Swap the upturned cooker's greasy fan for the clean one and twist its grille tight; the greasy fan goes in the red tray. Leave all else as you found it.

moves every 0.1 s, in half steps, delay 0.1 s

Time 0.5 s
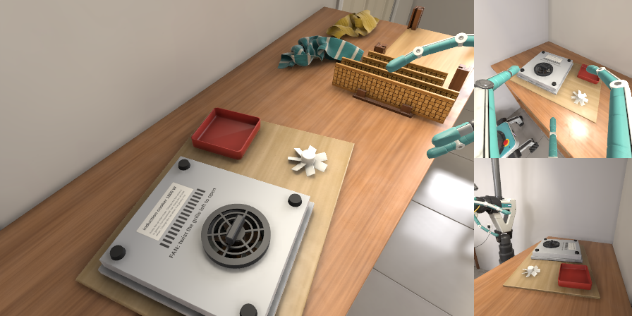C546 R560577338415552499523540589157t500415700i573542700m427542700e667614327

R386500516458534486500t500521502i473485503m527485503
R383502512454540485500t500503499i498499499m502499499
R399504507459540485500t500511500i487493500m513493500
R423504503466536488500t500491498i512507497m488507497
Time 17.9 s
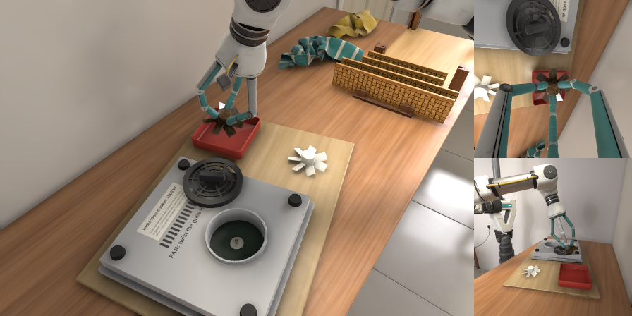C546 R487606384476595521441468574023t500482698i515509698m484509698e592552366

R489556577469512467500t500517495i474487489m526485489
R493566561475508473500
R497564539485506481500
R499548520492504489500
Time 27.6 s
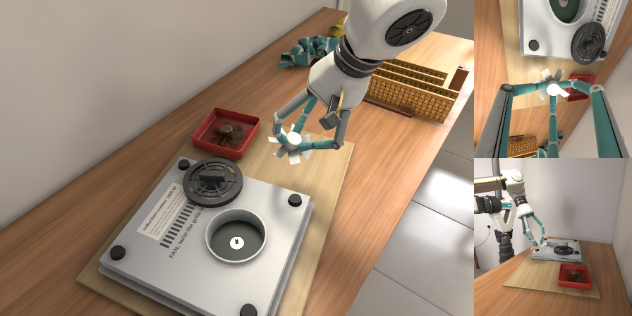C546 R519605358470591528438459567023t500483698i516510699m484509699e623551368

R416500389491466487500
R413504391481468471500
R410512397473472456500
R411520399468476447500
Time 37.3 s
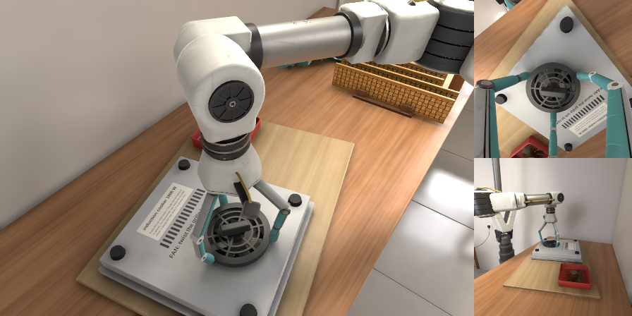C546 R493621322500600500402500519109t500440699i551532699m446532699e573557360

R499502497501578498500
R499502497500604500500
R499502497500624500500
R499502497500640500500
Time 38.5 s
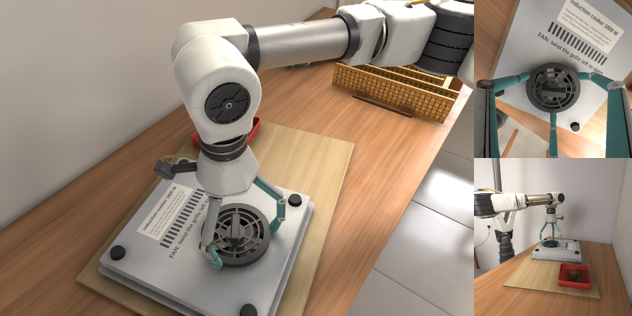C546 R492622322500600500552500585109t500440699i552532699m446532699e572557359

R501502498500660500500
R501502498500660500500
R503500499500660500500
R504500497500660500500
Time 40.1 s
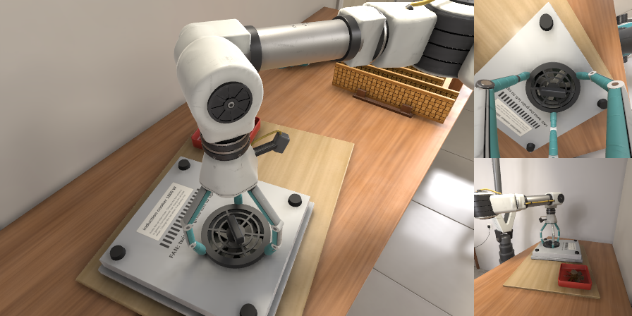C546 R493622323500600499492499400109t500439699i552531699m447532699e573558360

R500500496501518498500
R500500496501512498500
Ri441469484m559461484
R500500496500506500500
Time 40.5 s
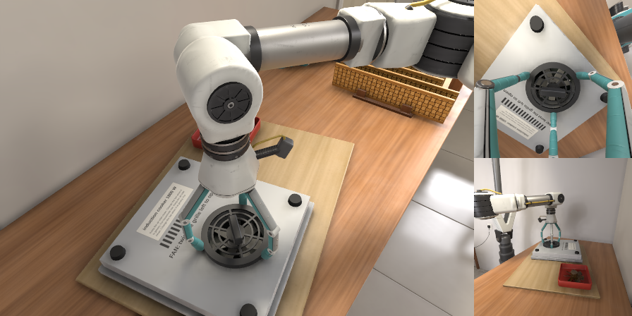C546 R493622322500600499481499402109t500439699i552530699m447532699e573558360

hold
R500500496500506500500
hold
hold
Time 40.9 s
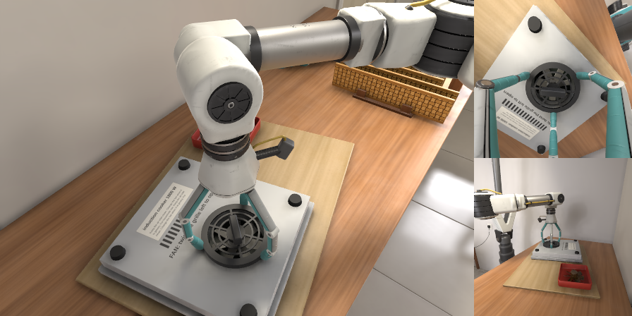C546 R493622322500600499478499402109t500439699i552531699m447532699e573558360

R500500496500504500500
hold
R500500496500506500500i441470485m559460484
hold
R500500496501506498500
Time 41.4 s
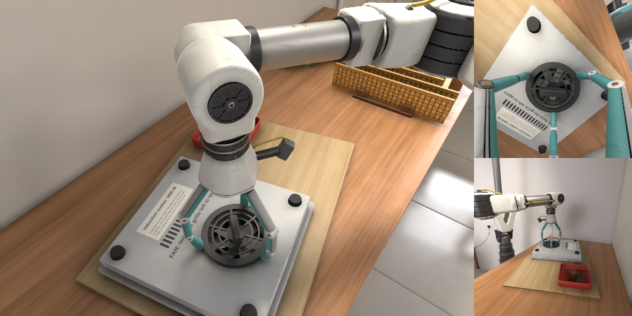C546 R493622322500600499477499403109t500439699i552530699m447533699e573558360

R499498497500500500500i441471485m558459483
hold
hold
hold
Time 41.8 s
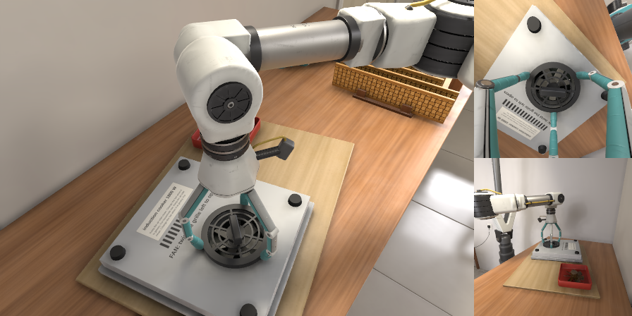C546 R493622322500600499477499403109t500439699i552530699m447532699e573558360

Ri441471485m557459484
Rt500533497i457479493m542470493
R500498496500500500500t500510500i487494500m512491500
R500498496500496500500t500499500i501500500m499500500
R500498496500494500500t500499500i501501500m499501500
R501498498500492500500t500499500i501501500m499501500
R501498498500492500500t500499500i501501500m499501500
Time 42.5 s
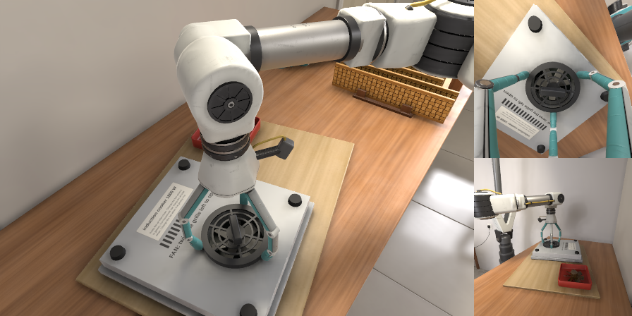C546 R493622322500600499479499402114t500437699i554532699m445533699e573558360

R499496497502492501500t500495500i505502500m495503500
R499482497t500490500i508504500m492504500
R500466496504496502500t500493501i506503500m494502500
R502440496503496504500t500498501m499500500
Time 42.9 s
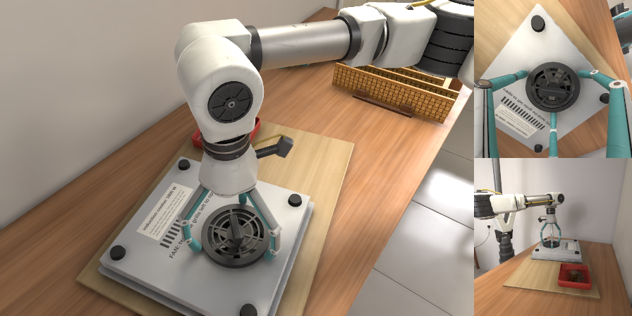C546 R493622322500600499483499401126t500431699i559534699m440536699e573558360

R504424495505494507500t500500501i502501500m499500500
R507412495509490518500t500494500i507504500m495503500
R511410492516486528500t500488500i511506500m490506500
R516414490518482536500t500487500i512507500m488506500
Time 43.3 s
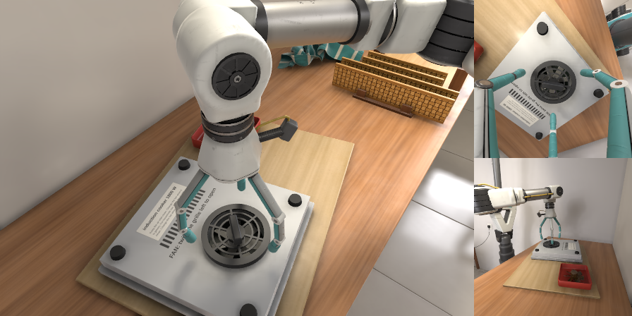C546 R493612322496600502486501401135t500426700i564537699m436537699e574553360

R520418490521482539500m492504500
R527422486522480542500
R533422483525480541500t500499500
R544424477523482535500
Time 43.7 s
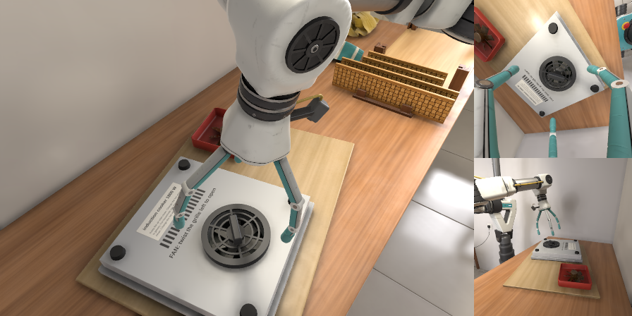C546 R494599322476597511494510401162t500413700i576544699m424544699e583547363

R553426472519486529500
R553440472
R545456475506496510500
R530474483503498504500
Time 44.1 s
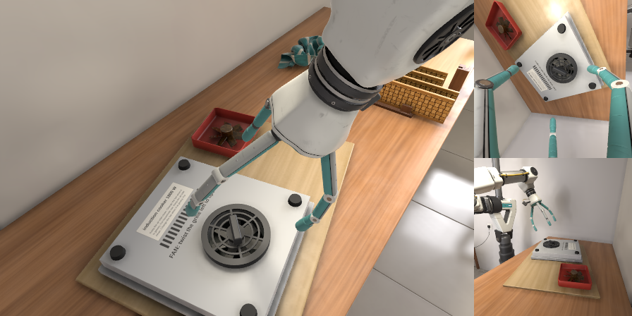C546 R500588319459589518500520402163t500412700i576544699m424544699e593542365

hold
hold
hold
hold
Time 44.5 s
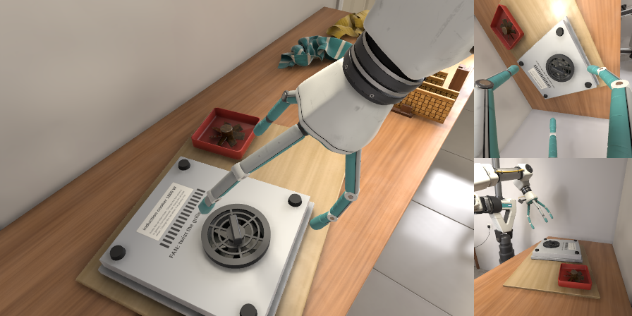C546 R504585318457588519500521402163t500412700i576544699m424544699e595540365

hold
hold
hold
hold
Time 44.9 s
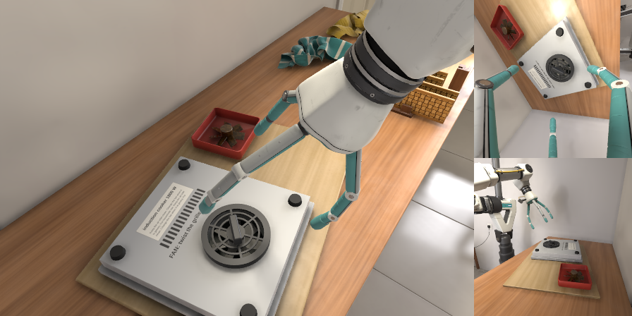C546 R504585318457588519500521402163t500412700i576544699m424544699e595540365

hold
hold
hold
hold
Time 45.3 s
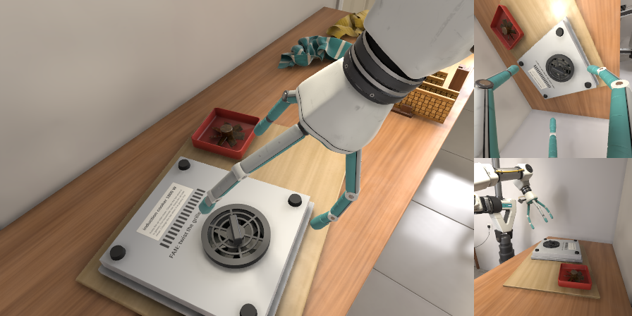C546 R504585318457588519500521402163t500412700i576544699m424544699e595540365

done
